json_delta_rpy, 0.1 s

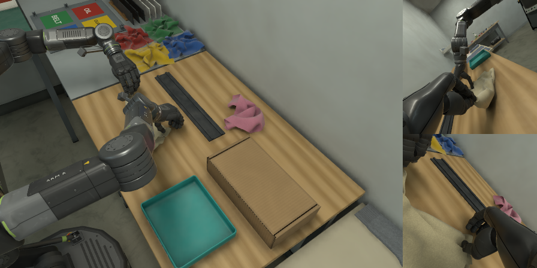R 582 42 17, 5 2 -100, 95 31 5, 26, tips 15 27 124, 21 68 125, 4 69 125, -13 68 122, -28 69 110. L 521 213 88, 0 -42 -91, 0 91 -42, 0, tips 13 -48 123, 22 -51 126, 5 -53 127, -13 -47 122, -27 -49 109. Base. Camera 278 -651 841, 36 55 -76, 84 -55 0

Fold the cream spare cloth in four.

{"right": {"position": {"x": -0.7, "y": -0.3, "z": 0.1}, "grip": 0.26, "thumb": {"thumb_x": 0.0, "thumb_y": 1.6, "thumb_z": -1.0}, "index": {"index_x": 0.0, "index_y": -1.4, "index_z": 0.0}, "ring": {"ring_x": 0.0, "ring_y": -1.3, "ring_z": 0.0}, "little": {"little_x": -0.8, "little_y": -1.2, "little_z": 0.0}}}
